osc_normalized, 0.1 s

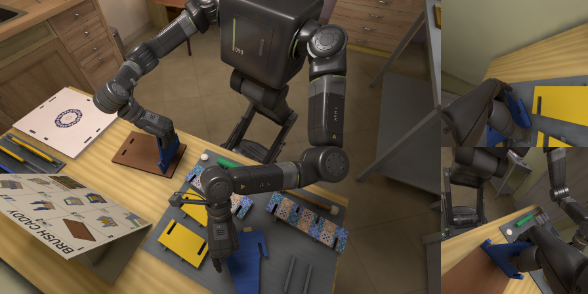R 443 -65 135, 3 1 -100, -63 78 -1, 2, tips 15 38 124, 20 57 125, 5 53 124, -12 50 121, -28 52 109. L 572 298 71, 0 -1 -100, -66 -75 1, 70, tips 15 11 123, 15 -105 124, 6 -44 74, -10 -40 66, -21 -39 59. Base. Camera 637 382 720, -42 -39 -82, -67 74 -1

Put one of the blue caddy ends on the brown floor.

[0.000, 0.000, 0.000, 0.000, 0.000, 0.000, 1.00, 0.007, -0.119, 0.072, 0.001, 0.068, 0.035, -0.001, 0.053, 0.035, -0.002, 0.007, 0.004, 0.000, 0.000, 0.000, 0.000, 0.008, -0.073, 0.000, 0.000, 0.000, -0.35, 0.000, -0.013, 0.003, 0.000, 0.013, 0.003, 0.000, 0.000, 0.000, 0.000, 0.000, 0.000, 0.000, 0.000, 0.000, 0.000, 0.000, 0.000]
